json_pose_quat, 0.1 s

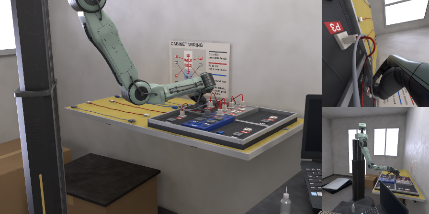R 604 389 63, 51 52 -69, -56 80 20, 9, tips 16 36 149, 21 74 151, 9 54 75, -14 52 67. Base. Camera 111 -1481 531, 15 96 -24, 99 -16 -2
{"arm": {"position": [0.604, 0.389, 0.063], "rotation": [0.339, -0.238, 0.887, 0.202], "gripper": 0.009, "thumb": [0.016, 0.036, 0.149], "index": [0.021, 0.074, 0.151], "middle": [0.009, 0.054, 0.075], "ring": [-0.014, 0.052, 0.067]}, "base": [0.000, 0.000, 0.000]}

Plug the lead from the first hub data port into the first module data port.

{"arm": {"position": [0.603, 0.391, 0.063], "rotation": [0.344, -0.249, 0.886, 0.188], "gripper": 0.000, "thumb": [0.021, 0.059, 0.143], "index": [0.024, 0.051, 0.143], "middle": [0.009, 0.055, 0.074]}}
